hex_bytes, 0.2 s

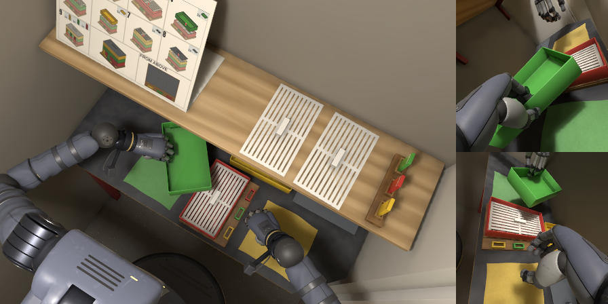R 112 1223 198, 0 100 0, -50 0 87, 35, tips 15 22 125, 21 72 126, 4 72 126, -12 72 122, -27 74 109. L -168 1251 436, 30 95 5, -95 29 9, 0, tips 17 -40 123, 21 -53 126, 4 -50 125, -12 -48 120, -27 -48 109. Base. Camera 2115, 2 94 35, 100 -3 0

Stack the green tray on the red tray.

800800800800800800A328008008008008008008008008008008008008008008008747A781A81585894BFFF7F1803800800800800800800800806810801817808802800800800
